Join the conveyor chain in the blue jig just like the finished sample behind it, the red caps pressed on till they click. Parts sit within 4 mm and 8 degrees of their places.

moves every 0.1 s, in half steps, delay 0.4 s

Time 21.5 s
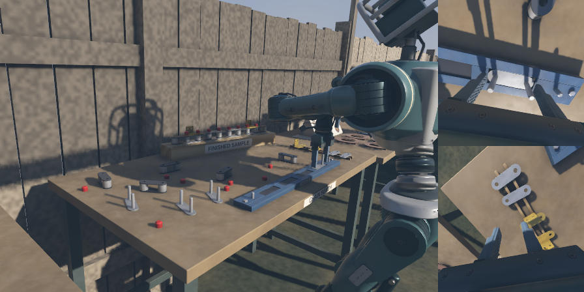C514 R642568640500600500413500452040e711513608 L605595567500600500566500575092e552531515

R422512446500488500500e449490523 L469438477500492500500
R407522435500486500500e430492529 L443452459500484500500
R400526431500484500500e421492529 L419476440499476498500
R404528432500484500500 L407494430499472498500
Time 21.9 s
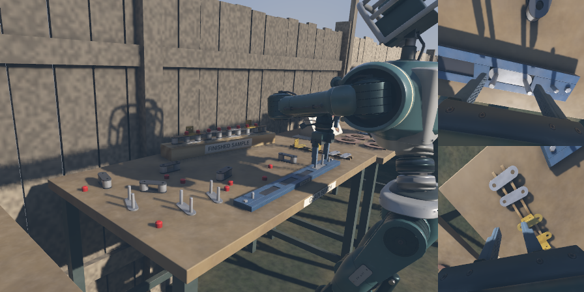C514 R639567637500600500413500450040e709513609 L605590568500600500566500575092e552529516

R403530431500486500500 L402500426498470501500
R404532432498486501500 L402502426498470501500
R404532432498484501500 L400504425497470500500
R405532434501486502500 L403504428497472500500
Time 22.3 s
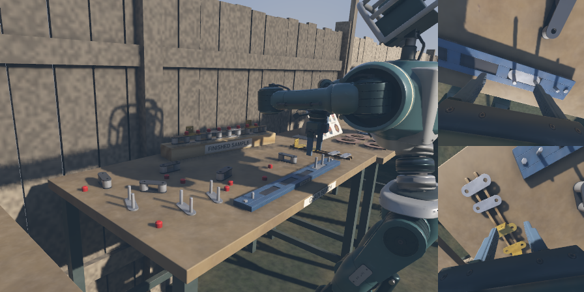C514 R620572624500600500419501441050e695512615 L594580559500600501556499583092e540524506

R407534435501486502500e393510492 L403504428498472501500
R419536443500488500500 L403504428498470501500
R441534459500490500500 L403502428500470500500
R465526475 L403502428500470500500
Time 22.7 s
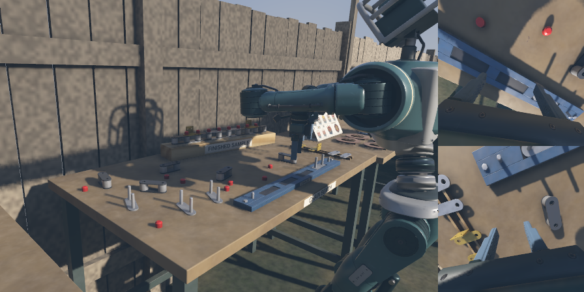C514 R596579606501600500427500431050e667514618 L569580540500600500533500594092e523523477

R486512491500498503500 L406502428498472501500e503486397
L404502429498472501500e510482404
L402502426498470501500
L402504426498470501500
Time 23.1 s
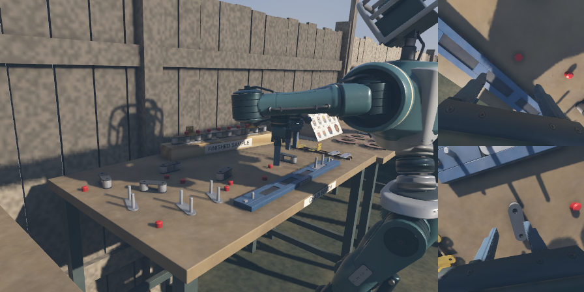C514 R581586596501600500433501426050e652517615 L550581526500600501514499599092e520523457

L402504426498470501500
L404504429500472500500
L406504431500472500500
L415510439498474501500
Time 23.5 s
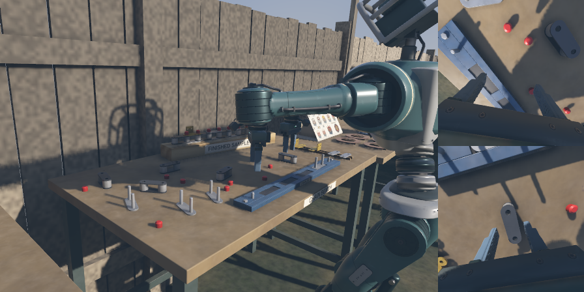C514 R579588595500600500433500425050e650518615 L529581510500600500491500600092e522520435

L439518455498482501500
L462518472498490501500
L485508489
L496502498500498500500
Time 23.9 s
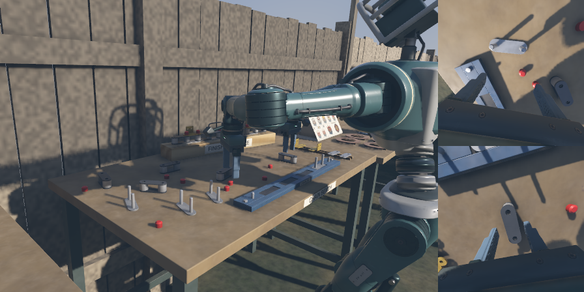C514 R579588595500600500433500425050e650518615 L508582493501600501469500595092e527519421

hold
hold
hold
hold
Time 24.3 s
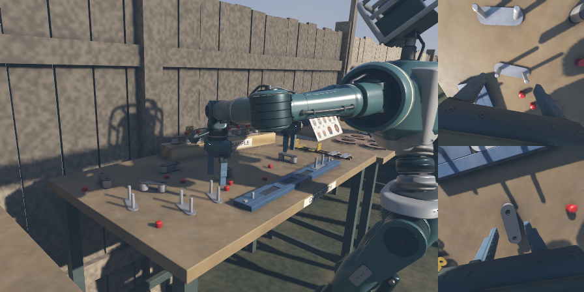C514 R579588595500600500433500425050e650518615 L499585486500600500461500592092e528520419

L501500502
hold
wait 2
L500514500
L498530501
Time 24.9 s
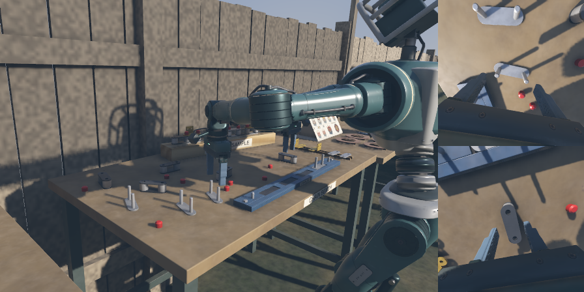C514 R579588595500600500433500425050e650518615 L499585486500600500460500592092e528520419

L498544501
L498550501
L500542500
L500526500e498502504
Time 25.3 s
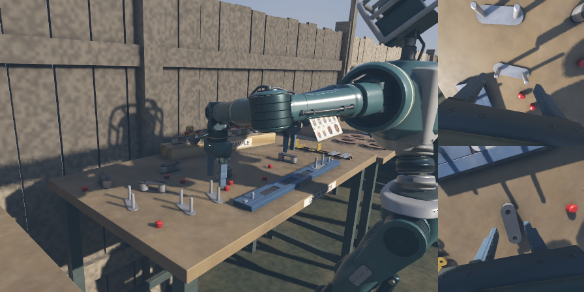C514 R579588595500600500433500425050e650518615 L499587486500600500460500592092e528520419

L500512500e498494501
hold
L500500500
L500500500500498500460
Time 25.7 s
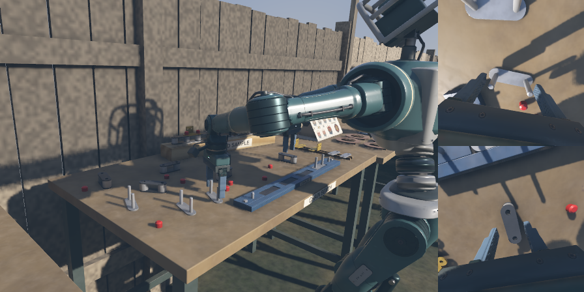C514 R579588595500600500433500425050e650518615 L498597487500600500460500592092e528523421

L500500500500500500460
L500500500500500500460
L500500500500500500460
L500500500500500500490
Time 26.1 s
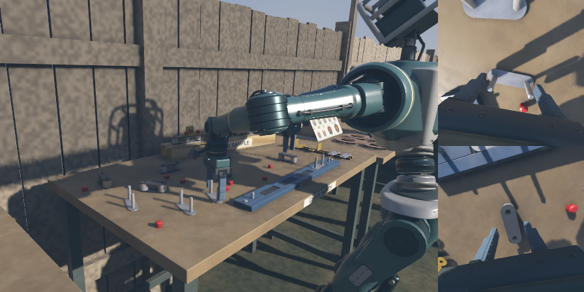C514 R579588595500600500433500425050e650518615 L498598487500600500460500591086e527522421

L500500500500500500490
L500500500500500500490
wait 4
R500486500 L505472503500502500500
R500478500 L518446508500508500500
R503494500 L547438523500524500500
R503516500 L578442538500540500500
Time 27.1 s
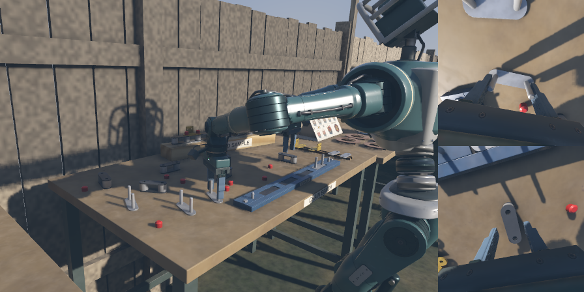C514 R579588595500600500433500425050e650518615 L498598487500600500460500592072e527522421

R502518499 L599458549500550500500
L610478553500554500500
R500500500 L614490555500556500500
L611496555500554500500e479506564
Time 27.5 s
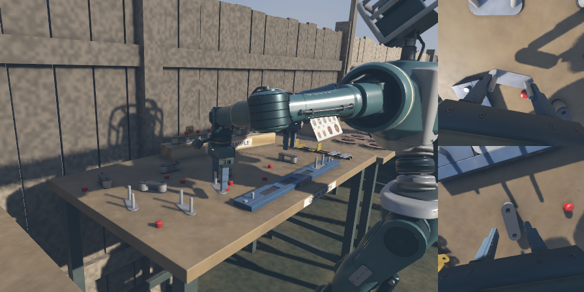C514 R579586595500600500433500425050e651517615 L504588489500600500468500595072e528520420

L612500556500554497500e478504578
L612502556500556497500e478508585
L613506553502554499500e486514600
L606512551502550499500e493516604
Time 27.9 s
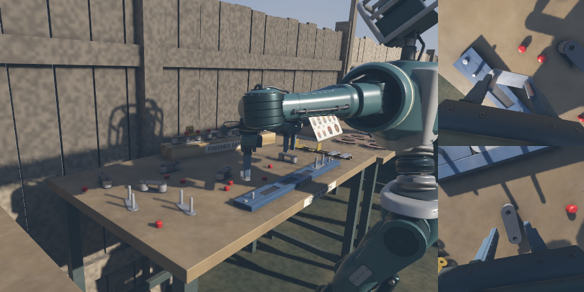C514 R580588594500600500433500425050e651518615 L527582501499600500508500600072e525520427

L582522540502540499500
L555528527502528499500
L527518513502514499500
hold
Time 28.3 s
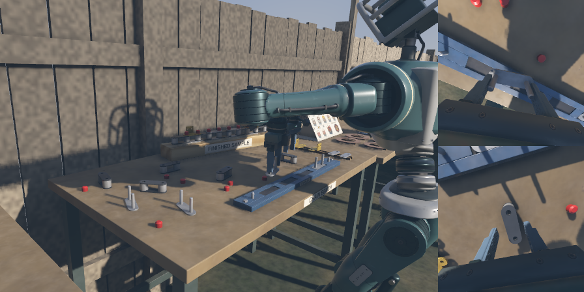C514 R580588595500600500433500425050e651517615 L554584515500600500552500586072e520523452

hold
hold
hold
hold
